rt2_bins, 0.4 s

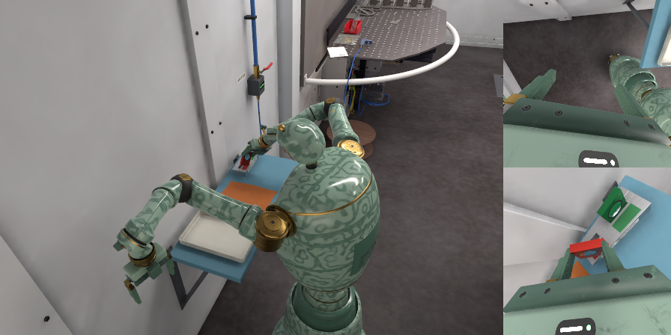R 625 -250 909, 66 21 -72, -23 -85 -47, 50. L 241 579 1112, 0 0 -100, 0 -100 0, 110. Base. Camera -419 832 2017, 54 -57 -62, -76 -65 -6

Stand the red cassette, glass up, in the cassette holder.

0 141 141 126 71 117 189 164 128 128 128 128 128 128 0 128 128 128
